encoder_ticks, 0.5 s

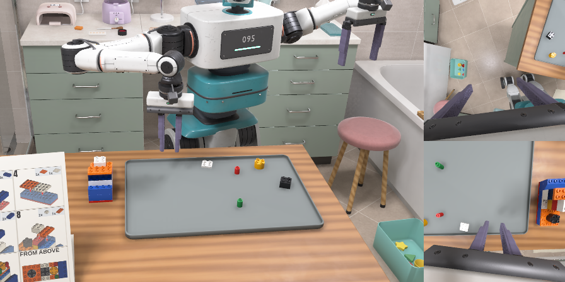R joints 88 87 -80 131 -85 96 74, 312 -360 93, 0 -1 -100, -51 -86 1, 32. L joints 137 58 -103 107 -58 109 -129, 364 288 297, 0 0 -100, 0 -100 0, 128. Torso joints 342. Base. Camera 1511 -936 838, -75 45 -48, 49 87 5
3046,3044,1139,3537,1081,3145,2889,32,3610,2712,879,3261,1389,3292,581,128,342,0,0,2048

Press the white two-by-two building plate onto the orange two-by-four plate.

3078,2825,1039,3583,1038,3083,3210,32,3608,2713,882,3262,1389,3293,582,128,343,0,0,2048
